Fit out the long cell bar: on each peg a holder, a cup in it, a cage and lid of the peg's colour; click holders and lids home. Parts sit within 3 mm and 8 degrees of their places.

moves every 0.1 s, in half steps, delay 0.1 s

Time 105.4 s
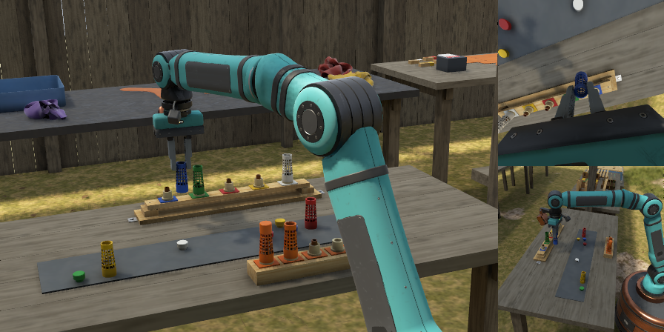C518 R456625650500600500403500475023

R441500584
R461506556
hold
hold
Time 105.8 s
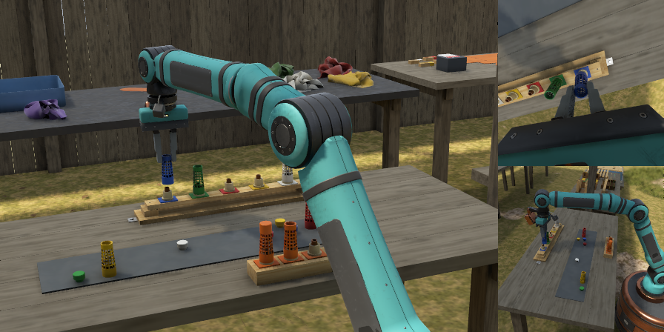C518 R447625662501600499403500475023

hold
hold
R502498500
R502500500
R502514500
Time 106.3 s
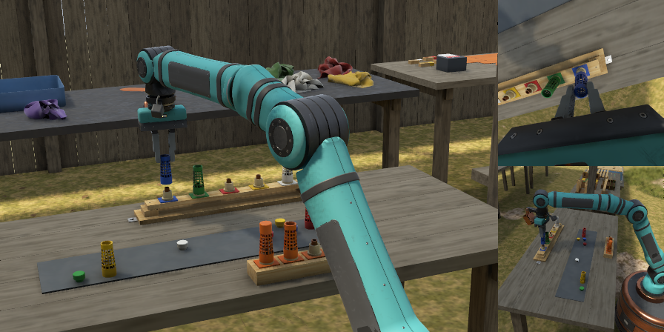C518 R446625663500600500403500475023

R504530501
R504540501
R504542501
R502540499
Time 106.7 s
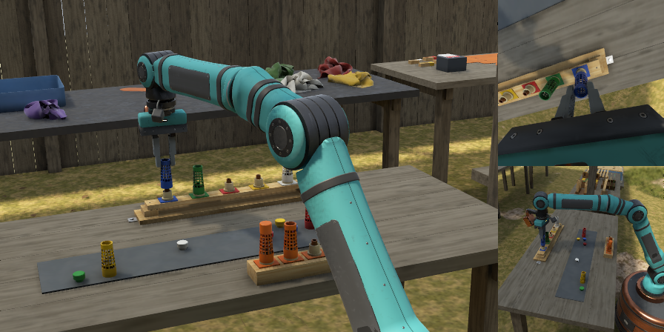C518 R446629663500600500403500475023

R502538499
R502526499
R502512499
R502500499
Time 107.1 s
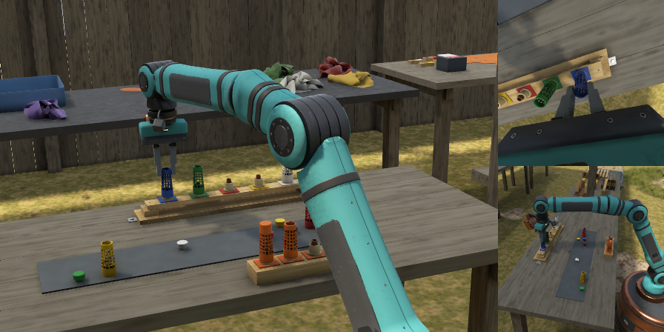C518 R447634663500600500403500475023

hold
hold
R502498499502500500514
hold
hold
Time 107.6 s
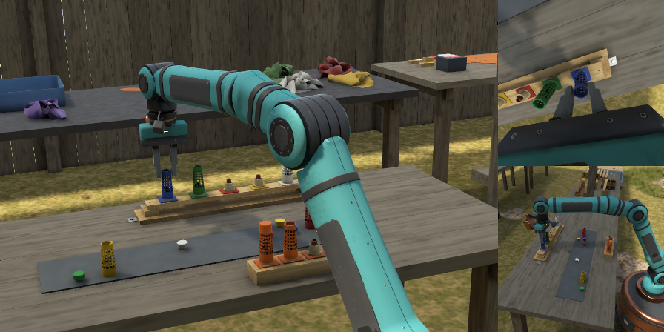C518 R447635663500600500403500475037

hold
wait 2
R501464490
R496438474
R487434439
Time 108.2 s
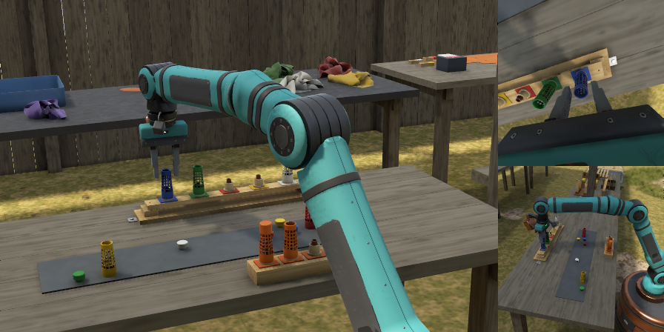C518 R447635663500600500403500475037

R478452401
R471478373
R468496360
R467504355
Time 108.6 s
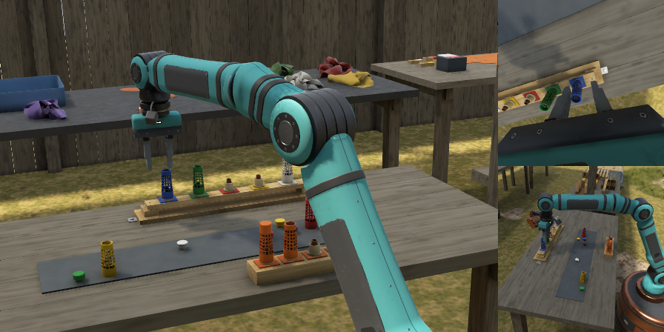C518 R443627652500600501403500475037

R468508353
R467510353
R467512353
R468512353
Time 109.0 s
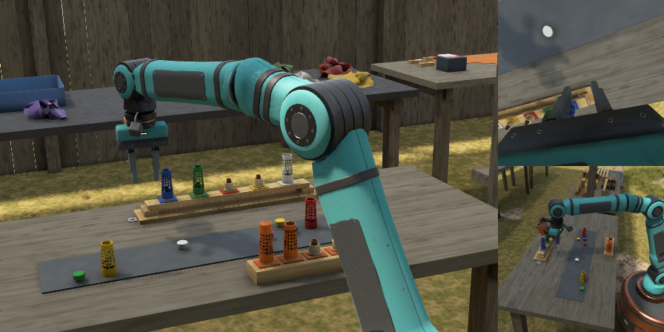C518 R438628630500600501403500475037

R467512353
R467514353
R467514353
R467516353
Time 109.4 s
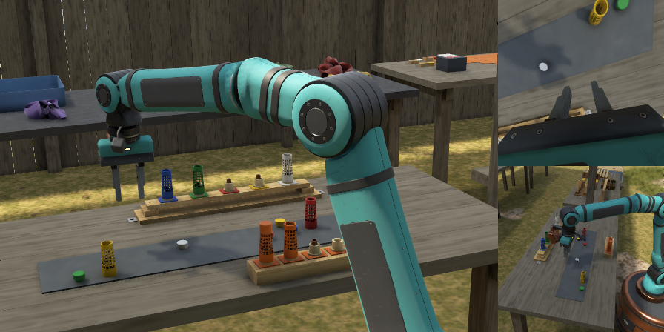C518 R433630608500600501403500475037

R468518358
R474528378
R480536402
R487530439498502501500
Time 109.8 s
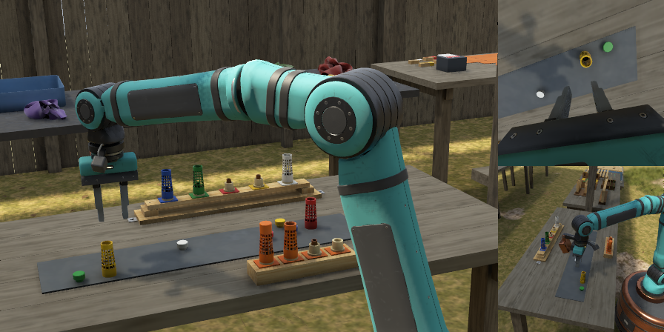C518 R427634586500600501403501475037

R494518466
hold
R501500494
hold
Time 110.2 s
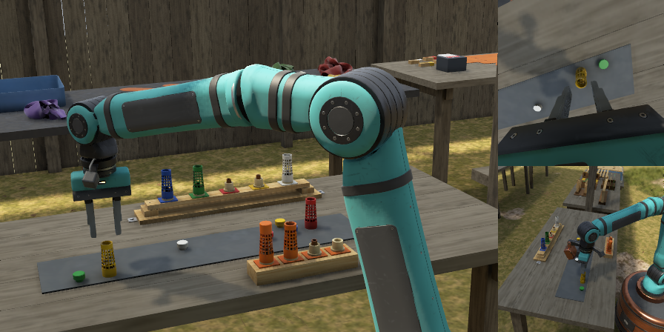C518 R426638579500600500403500476037

hold
R502518499
R502536499
R502546499
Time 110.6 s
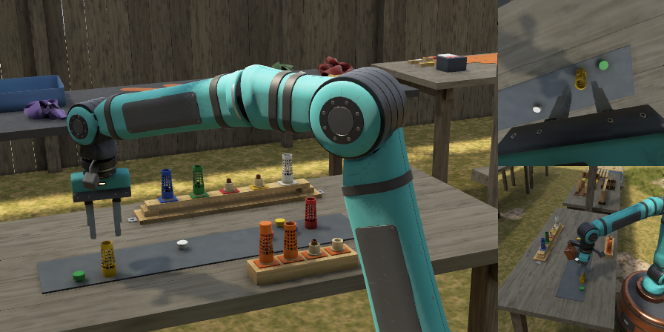C518 R426639578500600500403500476037

R500540498
R502526499
hold
R502502499
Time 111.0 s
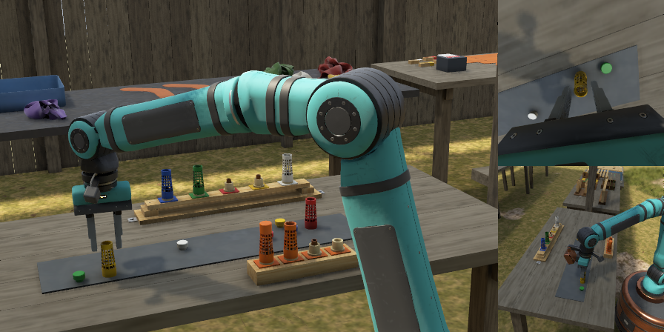C518 R426645578500600500403500476037

R502498499500500500483
hold
hold
hold
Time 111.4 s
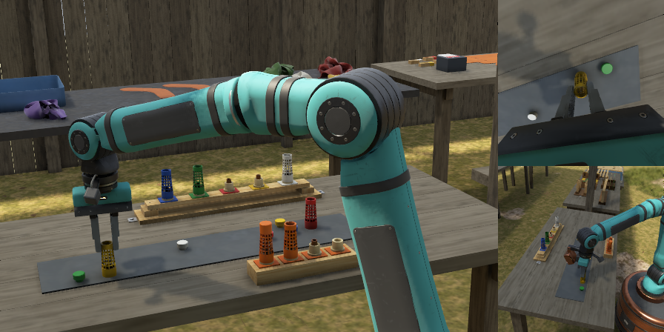C518 R426646578500600500403500476023

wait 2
R521482524
R539466551
R562454581
R578452600
R586458610
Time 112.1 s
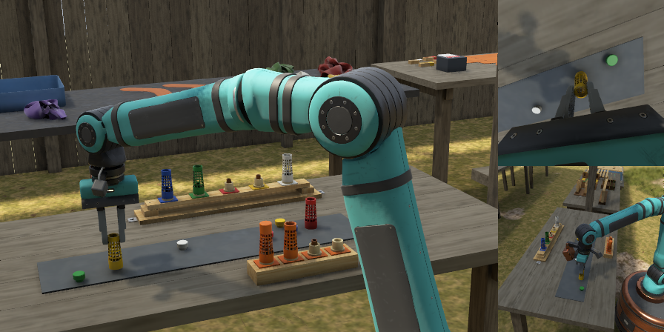C518 R430642584500600500403500476023

R589462615
R590464617
R590466619
R592468620
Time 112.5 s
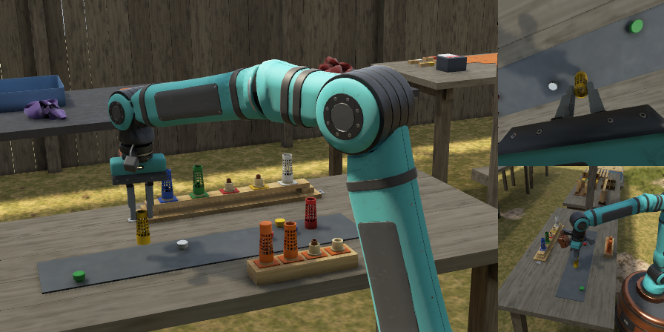C518 R442636601500600499403499476023

R592470620
R592472620
R592472620
R592472618
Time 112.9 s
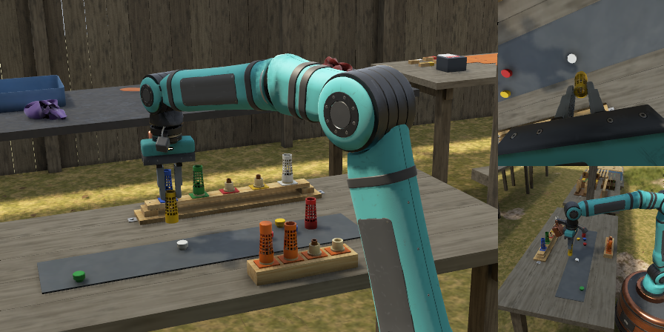C518 R456632620500600499403499476023

R592472620
R592476620
R592476620
R592478620
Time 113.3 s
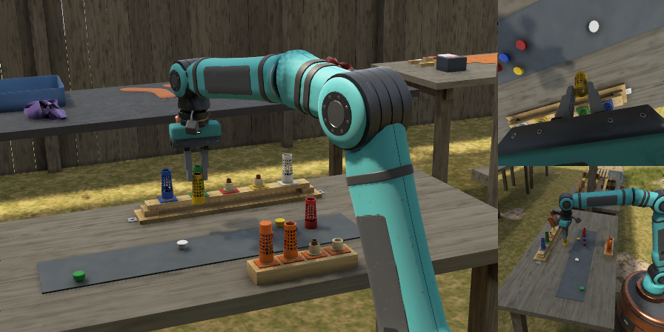C518 R470628638500600499403499476023

R594478620
R594480620
R594482620
R594486620
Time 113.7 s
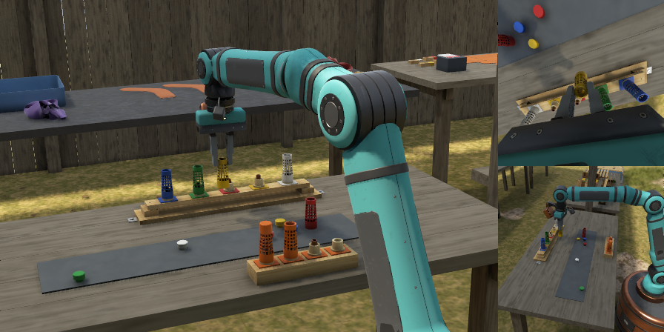C518 R483625657500600499403499476023

R592490618
R585498608
R572506592
R549508562
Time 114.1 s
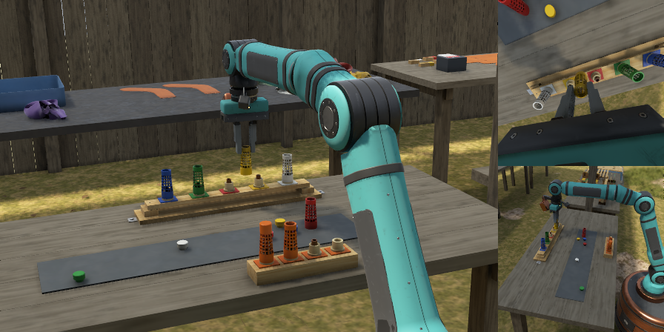C518 R497624675500600499403499476023

hold
hold
R504498501
hold
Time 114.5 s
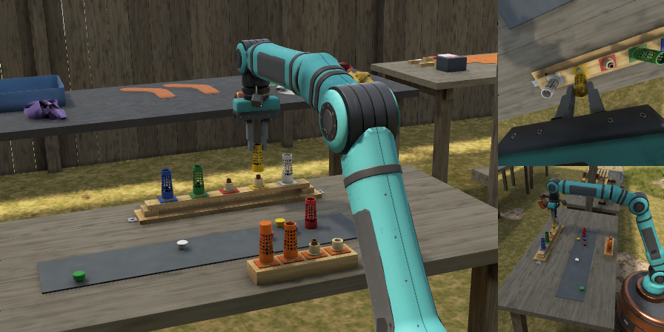C518 R503625683500600500403500476023

hold
hold
hold
R499498498
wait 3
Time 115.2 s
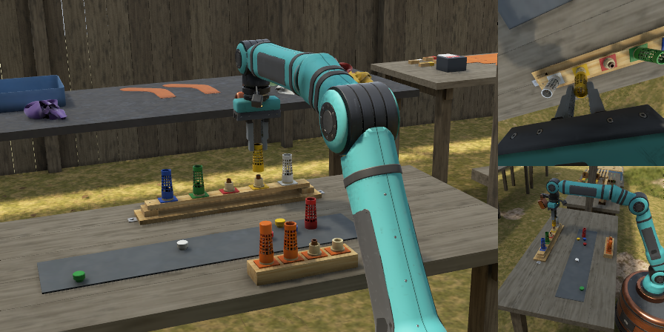C518 R503625683500600500403500476023

hold
R502514500
R502530500
R502542500
R502542499
